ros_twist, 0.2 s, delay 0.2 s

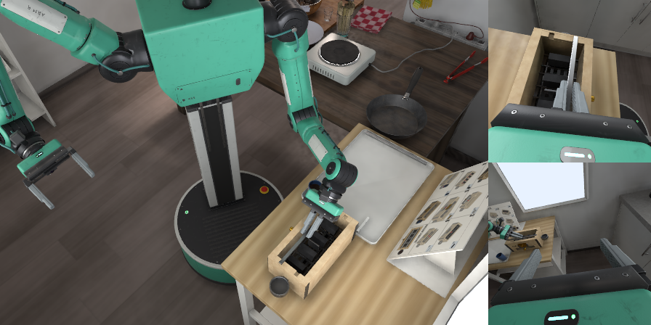R 392 -437 427, 78 49 -40, 53 -85 -1, 110. L 544 150 120, 38 -63 -68, -86 -51 0, 11. Base. Camera 1096 -146 1242, -61 13 -78, 29 96 -6

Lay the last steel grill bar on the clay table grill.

right_twist: {linear: {x: 0.000, y: 0.000, z: 0.000}, angular: {x: 0.00, y: 0.00, z: 0.00}}
right_gripper: {position: 0.110}
left_twist: {linear: {x: -0.002, y: -0.001, z: 0.010}, angular: {x: 0.00, y: 0.00, z: -0.02}}
left_gripper: {position: 0.024}
cmd_vel: {linear: {x: 0.000, y: 0.000}, angular: {z: 0.00}}
